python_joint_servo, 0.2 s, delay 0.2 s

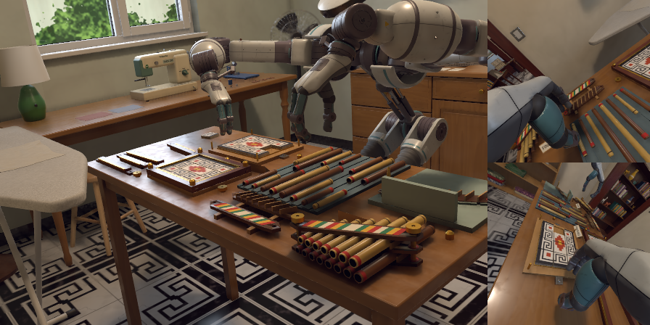R joints 138 54 -96 112 105 -53 -17, 705 -108 864, 2 -1 -100, 32 95 0, 58, tips 22 19 153, 30 97 155, 6 97 155. L joints 149 71 -97 93 83 -67 23, 818 506 978, 1 0 -100, -100 -1 -1, 58, tips 22 -19 153, 30 -97 155, 6 -97 155. Torso joints 235. Base. Camera 1543 1336 1265, -50 -81 -31, -82 56 -10
right.servo_j([2.403, 0.940, -1.676, 1.953, 1.827, -0.931, -0.293])
right.gripper.move(0.058)
right.move_thumb(0.022, 0.019, 0.153)
right.move_index(0.030, 0.097, 0.155)
right.move_middle(0.006, 0.097, 0.155)
left.servo_j([2.600, 1.246, -1.694, 1.618, 1.448, -1.175, 0.410])
left.gripper.move(0.058)
left.move_thumb(0.022, -0.019, 0.153)
left.move_index(0.030, -0.097, 0.155)
left.move_middle(0.006, -0.097, 0.155)
torso.move(0.235)
base.move(0.000, 0.000, 0.000)

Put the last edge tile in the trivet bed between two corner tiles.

right.servo_j([2.315, 1.029, -1.580, 1.795, 2.159, -1.254, -1.037])
right.move_thumb(0.021, 0.019, 0.153)
right.move_index(0.030, 0.098, 0.155)
left.servo_j([2.600, 1.245, -1.695, 1.617, 1.448, -1.178, 0.410])
left.move_thumb(0.021, -0.019, 0.153)
torso.move(0.234)
